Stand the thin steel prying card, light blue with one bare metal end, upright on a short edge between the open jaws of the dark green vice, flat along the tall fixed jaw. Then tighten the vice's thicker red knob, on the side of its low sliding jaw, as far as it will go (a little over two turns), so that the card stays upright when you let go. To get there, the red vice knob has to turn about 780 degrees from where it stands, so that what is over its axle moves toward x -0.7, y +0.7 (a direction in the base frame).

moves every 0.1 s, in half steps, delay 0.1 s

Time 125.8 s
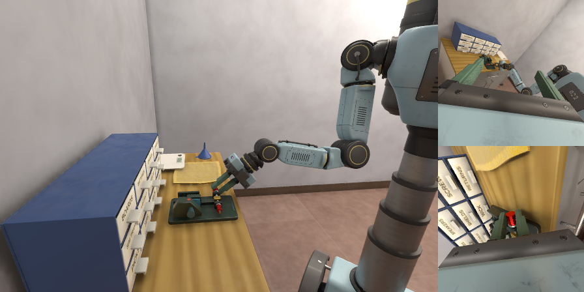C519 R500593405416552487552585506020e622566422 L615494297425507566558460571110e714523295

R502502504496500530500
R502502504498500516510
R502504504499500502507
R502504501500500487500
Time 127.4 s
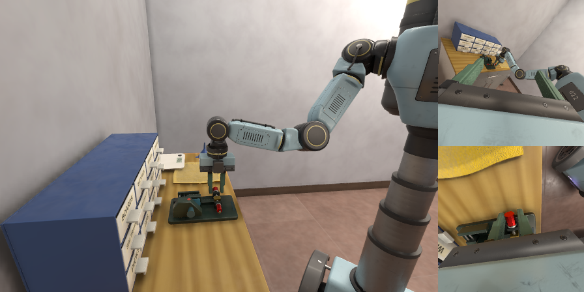C519 R502595405509600497599491511027e569542414 L615494297425507565558460571110e714523295

R506500499503498467500
R503500500502498481496
R503500500501500496500
R503502500499500507496
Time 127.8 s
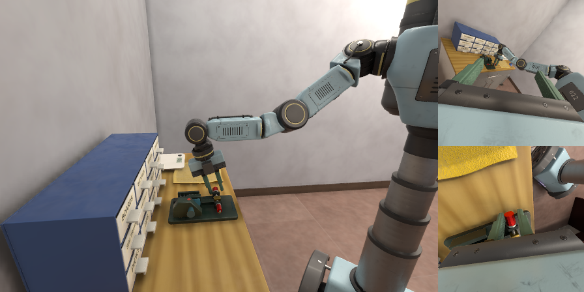C519 R502595405529596500595471511023e559532416 L615494297425507565558460571110e714523295

R500504500497500520500
R500504500495500535496
R498506499494500549500
R498506499494500559500
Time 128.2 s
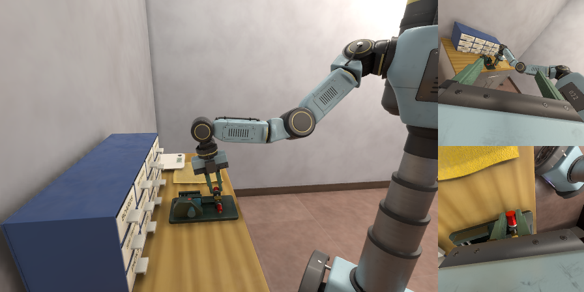C519 R502594405516599498598485511020e568541414 L615494297425507566558460571110e714523295

R498506499493500566500
R500506500492500571500
R499506502491500572500
R499506502492500571500e623548529
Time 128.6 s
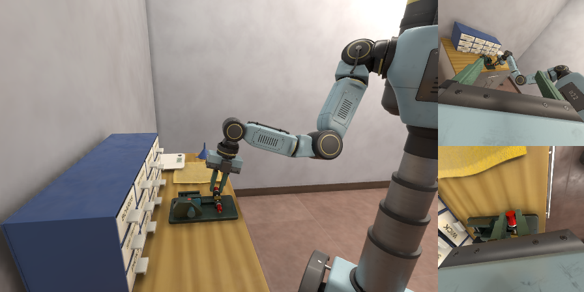C519 R501594405461592492591540510020e599560414 L615494297425507566558460571110e714523295

R499506502492500571500
R499504502492502571500
R500504503493502563500
R502502504493502553500
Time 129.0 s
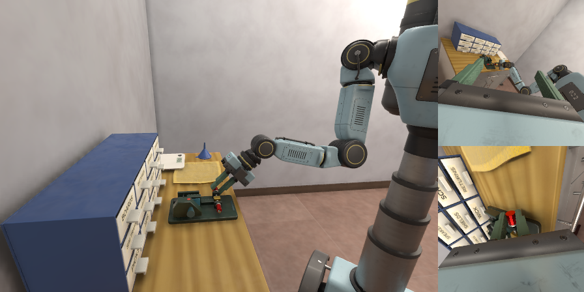C519 R500593405420558487558581507020e620566421 L615494297425507566558460571110e714523295

R502502504494502539500
R502502504496500525510
R503502502498500509507
R503502502500502497500
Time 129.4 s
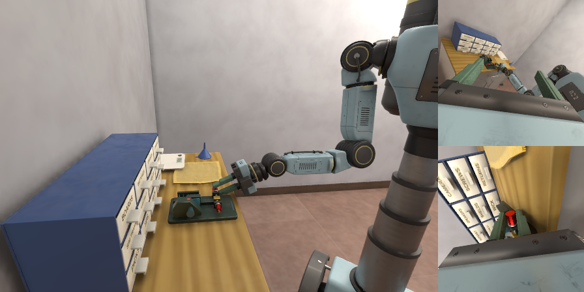C519 R500593405407534485534594504030e625567424 L615494297425507566558460571110e714523295

hold
R500502500500500497500
hold
hold
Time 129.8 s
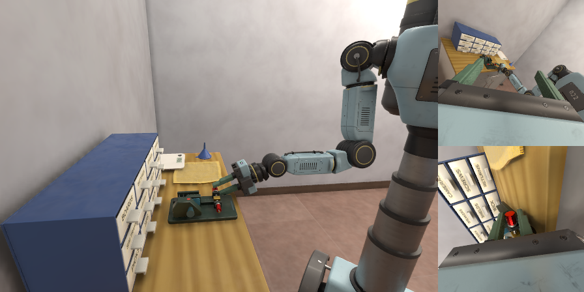C519 R501593405408537486536593503027e625566423 L615494297425507565558460571110e714523295

hold
hold
R499502502502500484500
R497504500503500467500
R497504500506500448500
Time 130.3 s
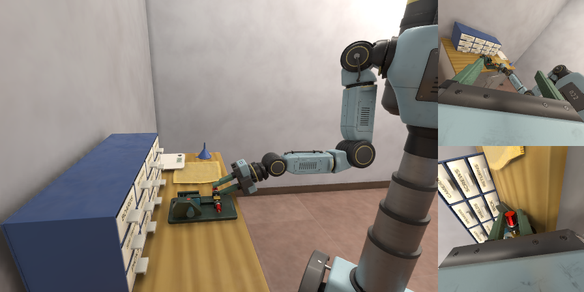C519 R500593406411544486544590505027e622566422 L615494297425507565558460571110e714523295

R500504500507498434500e422488476
R503504500509498428500
R504502498507498427500
R504502498509500425500
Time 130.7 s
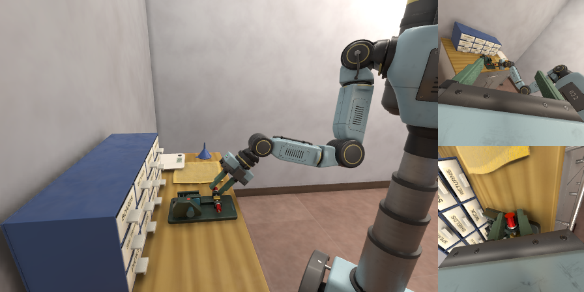C519 R500595406441580490580559509027e603562416 L615494297425507565558460571110e714523295

R504500498509500425500
R504500501507498427500
R504498501508498429500
R504498501507500439500
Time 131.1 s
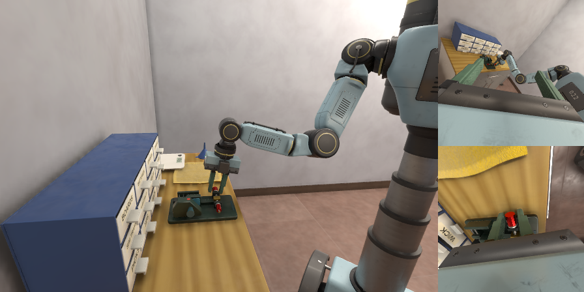C519 R501595406492600495599509511027e576548413 L615494297425507565558460571110e714523295

R504498498506500448500
R504500498504498460500
R503498500504498473496
hold
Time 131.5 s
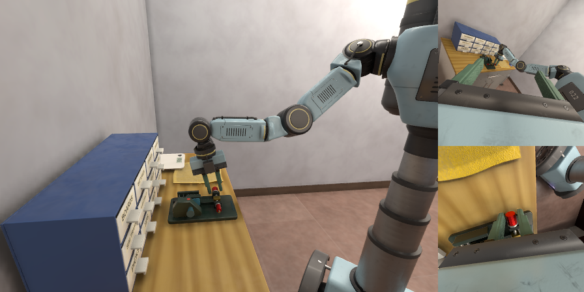C519 R501595406527596500596474511026e559531417 L615494297425507565558460571110e714523295

R503500500500500500496
R501504498497500513500
R501504498494500526496
R501504498495500542500
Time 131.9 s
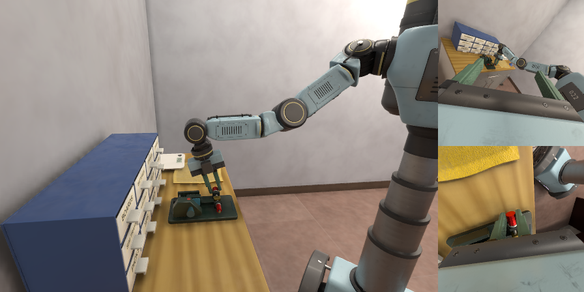C519 R501594406526597500596474511020e561533416 L615494297425507565558460571110e714523295

R501506498494500552500
R501506498492500558500
R500506500493500563500
R498506499492500571500
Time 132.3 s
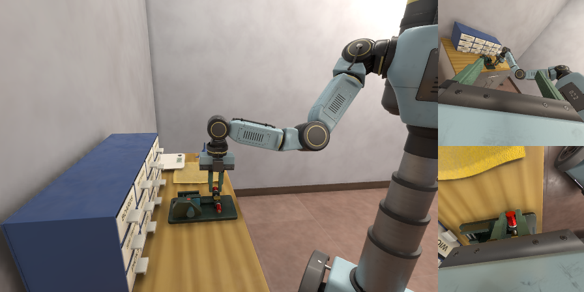C519 R501594406484598494598517511020e586554413 L615494297425507566558460571110e714523295

R500506500491502572500
R500506500492502571500e623548529
R499506502492502571500
R500504503492502568500
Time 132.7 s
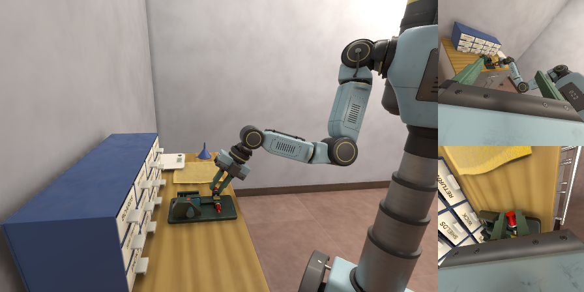C519 R500593405435575489575566509020e612565418 L615494297425507566558460571110e714523295

R500504503493502561500
R503502502493502551500
R503502502495502535500
R503502502497502520510
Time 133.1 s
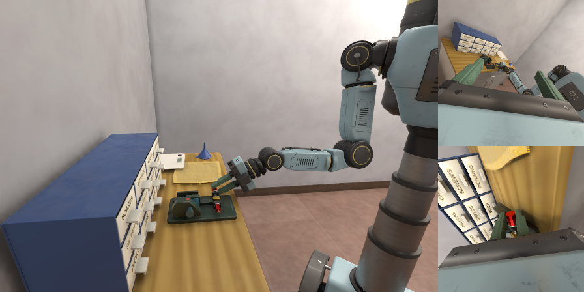C519 R500593405411543486543590505020e623566423 L615494297425507566558460571110e714523295

R503504502499500504507
R502504501501500493500
R500502500502500478500
R500504500503500464500
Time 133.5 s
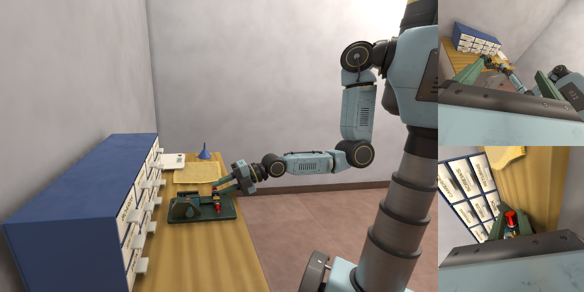C519 R500593406409538486538592504027e624567423 L615494297425507565558460571110e714523295

R501504498507500447500
R503504500508500432500
R503504500507498427500e399478473
R504504498507498427500
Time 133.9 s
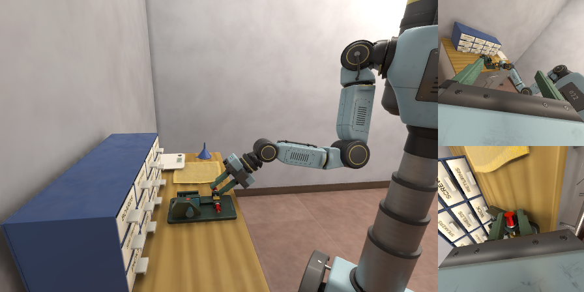C519 R500594406432573489572569508027e608563417 L615494297425507565558460571110e714523295

R504502501509498425500
R506502499509500425500
R506500499509500428500
R506498499508498429500
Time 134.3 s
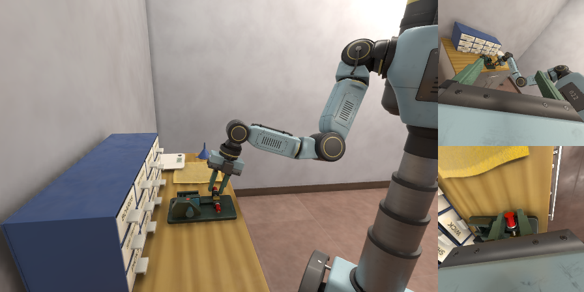C519 R501595406480598494597521511027e582552413 L615494297425507565558460571110e714523295

R504498501507498439500
R503498500506500451500
R504500498504500463500
R503498500503500474496
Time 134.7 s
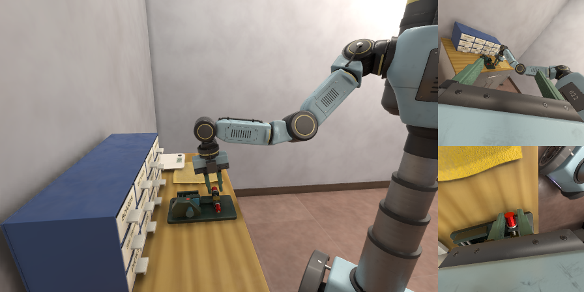C519 R501595406518598499598482511027e565539415 L615494297425507565558460571110e714523295

R503500500
R501502498499500502500
R501504498496500515496
R501504498496500527500
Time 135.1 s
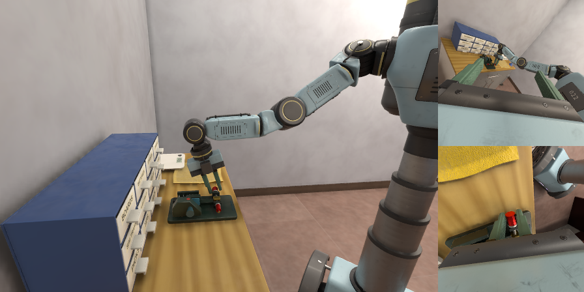C519 R501594406529596500595472511023e559531417 L615494297425507565558460571110e714523295

R501504498495500542496
R498504499494500552500
R498504499494500559500
R498506499493500566500
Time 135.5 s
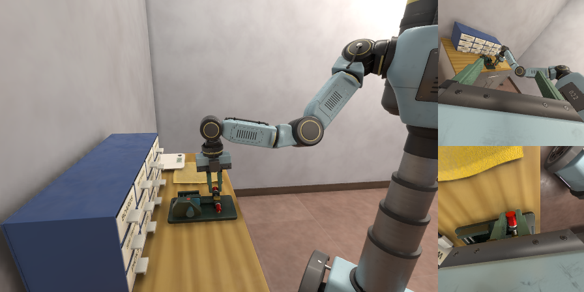C519 R501594406495600495599506511020e581551413 L615494297425507566558460571110e714523295

R500506500492500571500
R500504500493500573500
R500504500492500571500
R499504502492500571500
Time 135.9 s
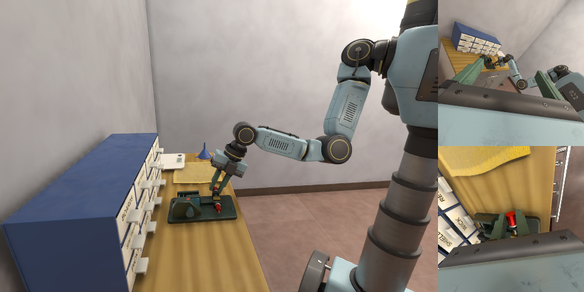C519 R500594406444582490582557509020e607563416 L615494297425507566558460571110e714523295

R500502503492502568500e597524539
R500502503493502561500
R503502502494500549500
R503502502497500533500
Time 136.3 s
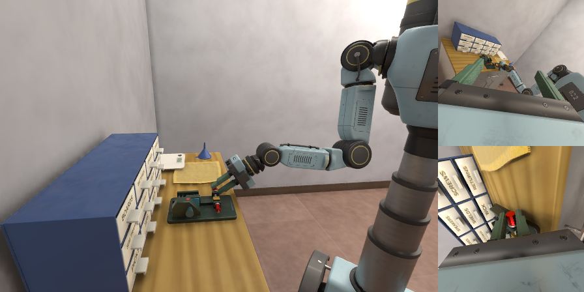C519 R500593405412546486546589505020e623566423 L615494297425507566558460571110e714523295

R503502502498500519510
R503502502499500504507
R503502502501500496500
hold
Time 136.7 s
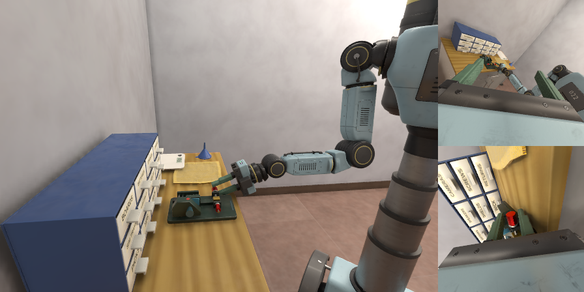C519 R500593406407535486535594504027e625567424 L615494297425507566558460571110e714523295

hold
R501502498498500499500
hold
hold
R498502499502500484500
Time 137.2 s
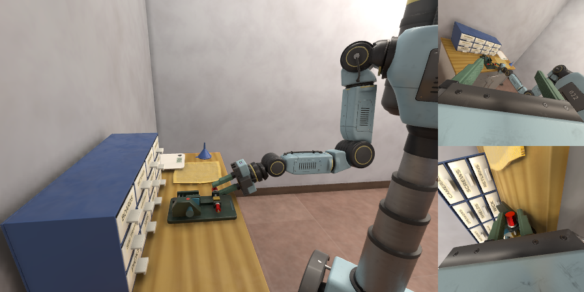C519 R500593406408537486537593503027e625567424 L615494297425507565558460571110e714523295

R497504498503500467500
R497506498506500448500
R501506498507500434500
R503504500507500427500
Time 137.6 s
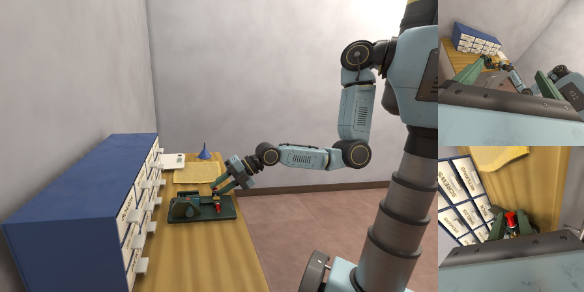C519 R500594405422562488561579506027e619566420 L615494297425507565558460571110e714523295

R503502500507500427500
R503502500509498425500
R504500501509498425500
R504498501507500427500
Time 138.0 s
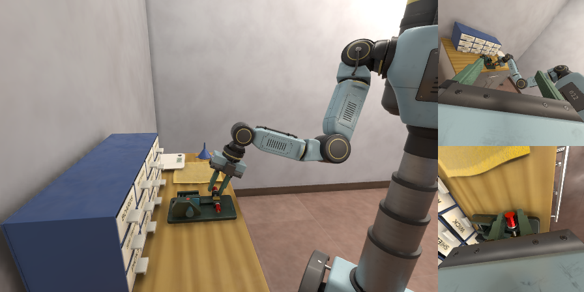C519 R500595406472596493595528511027e589555412 L615494297425507565558460571110e714523295

R506498499508500429500
R506498499506500438500
R504498501506498448500
R503500500503498461500
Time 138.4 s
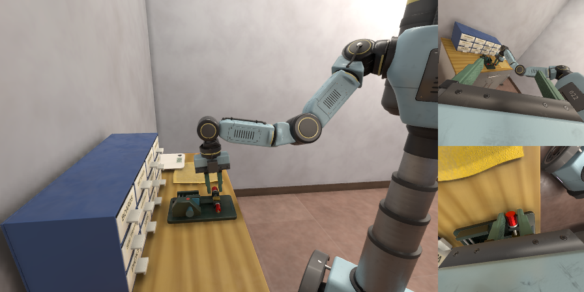C519 R501595406514599498599487510027e570543413 L615494297425507565558460571110e714523295

R503500500503500474496
R504500498501500486500
R503500500500500500496
R500502500499500514500
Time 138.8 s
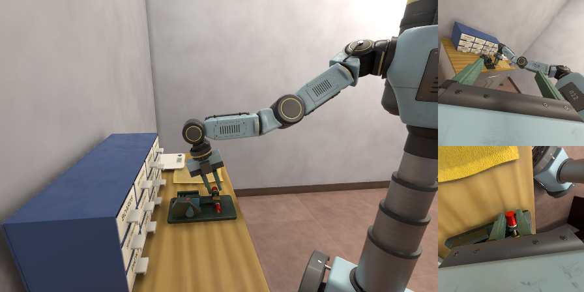C519 R501595406529596499595471510021e558530417 L615494297425507565558460571110e714523295

R500504500496500527496
R498504499496500540500
R498506499494500552500
R498506499494500559500
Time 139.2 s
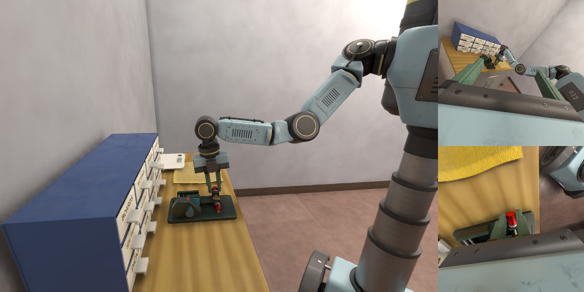C519 R500594406501600496599499511020e574546412 L615494297425507566558460571110e714523295

R500506500493500563500
R500506500492500571500e624570512
R500506500493500573500
R500506500492502571500
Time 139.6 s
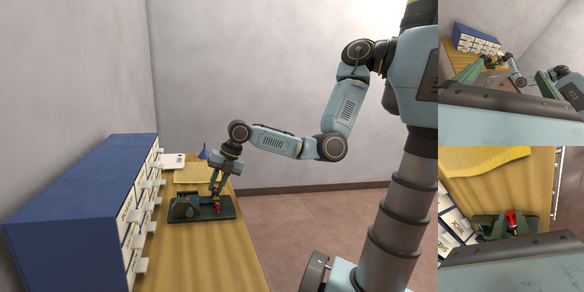C519 R500594406457590491590543510020e593557413 L615494297425507566558460571110e714523295

R500504500492502571500
R499504502493502569500
R500504503494502562506
R503504502494502549500
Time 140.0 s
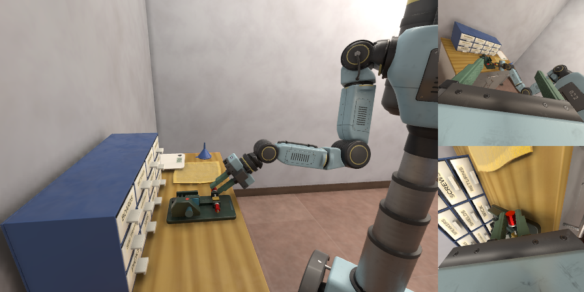C519 R499593405418555487555583506020e617565419 L615494297425507566558460571110e714523295

R503504502497500533500
R503504502498500519510
R503504502499500504507
R502502501501500493500
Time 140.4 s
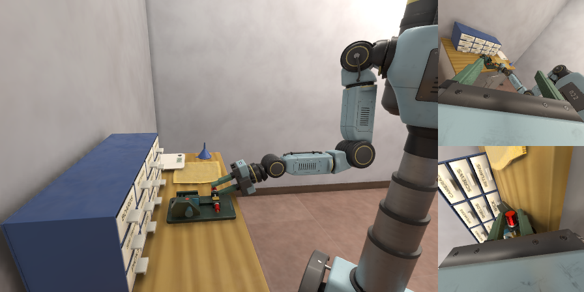C519 R500593406407535486535594503027e624566423 L615494297425507566558460571110e714523295

R500504500502500478500
R500504500503500464500
R501504498507500447500
R504504498507498434500e423486472
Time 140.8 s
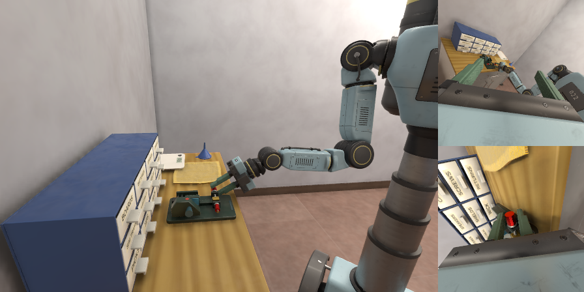C519 R500594406416553487552585505027e622566421 L615494297425507565558460571110e714523295

R504504498507498427500
R503504500509500425500
R504504498509500425500
R506502499507498427500
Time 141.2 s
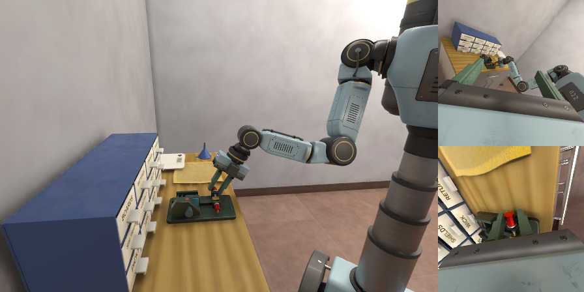C519 R500595405461592492591540510027e595558413 L615494297425507565558460571110e714523295

R504500501507498427500
R504498501508500429500
R504496501506500441500
R506498499504498450500
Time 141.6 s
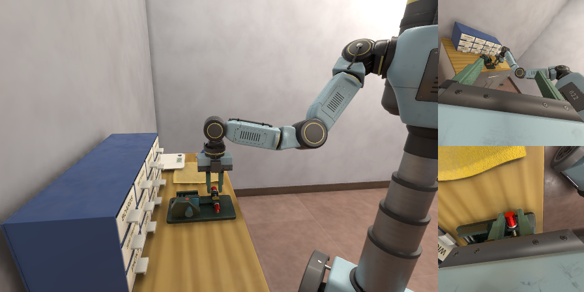C519 R500595406510600497599491510027e570542413 L615494297425507565558460571110e714523295

R504500498503498461500
R503500500503500474496
R503500500502500488500
R503500500500500500496
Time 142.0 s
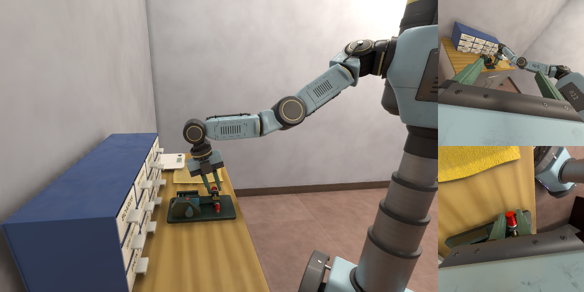C519 R501595406530595499595470510023e557529417 L615494297425507565558460571110e714523295

R501502498498500516500
R500502500498500529496
R500504500495500542500
R498504499494500552500
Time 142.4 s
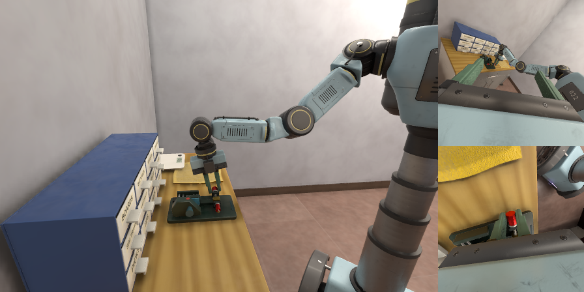C519 R501595406515599498598485511021e564537414 L615494297425507566558460571110e714523295

R498504499494500559500
R498504499493500566500
R500504500492500571500
R500504500492500571500e625558520
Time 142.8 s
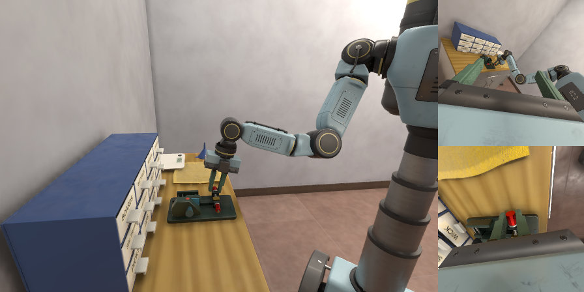C519 R500594406462592492592538510020e594557412 L615494297425507566558460571110e714523295

R500504500492500571500
R499504502492502571500
R499502502492502568500
R500502503493502561500
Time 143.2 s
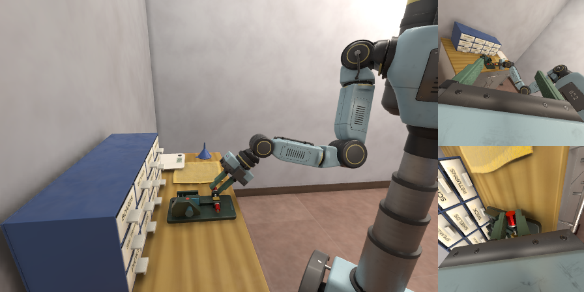C519 R499593406421559488559580506020e617565418 L615494297425507566558460571110e714523295

R502502501494500549500
R502502501497500533500
R502502501498500519510
R502502501499500504507
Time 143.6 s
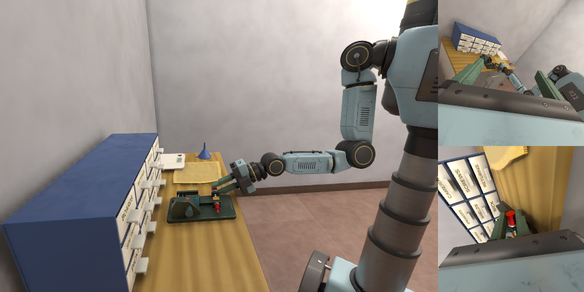C519 R499593406407535486535594503027e624566423 L615494297425507566558460571110e714523295

R503502500501500496500
hold
hold
R500502500498500499500
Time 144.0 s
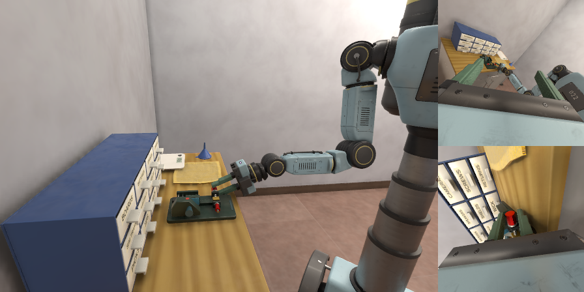C519 R500593406408537486536593504027e624566422 L615494297425507565558460571110e714523295

hold
hold
R498502499502500484500
R497504500503500467500
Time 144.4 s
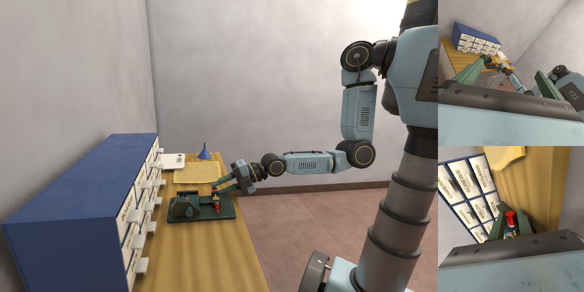C519 R500593406408538486538593503027e624566422 L615494297425507565558460571110e714523295

R497506500506500448500e448492479
R500506500507498434500
R503504500507498427500
R503502500507500427500
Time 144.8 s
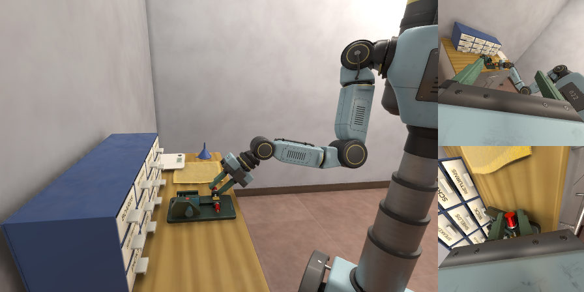C519 R499594406431572488571570507027e614565418 L615494297425507565558460571110e714523295

R504502498509500425500
R506502499509498425500
R504500501507498427500
R504498501508500429500
